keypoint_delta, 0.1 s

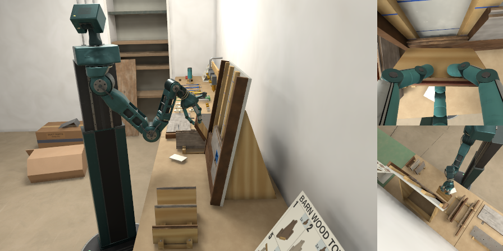R 36 487 1431, 37 93 -3, -53 18 -83, 24, tips 0 -21 151, 19 11 151, -16 9 158. Base. Camera 1589, -1 34 94, 100 2 0

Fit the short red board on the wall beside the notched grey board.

R519500501486506487500499512t500505498i493496497m520489490
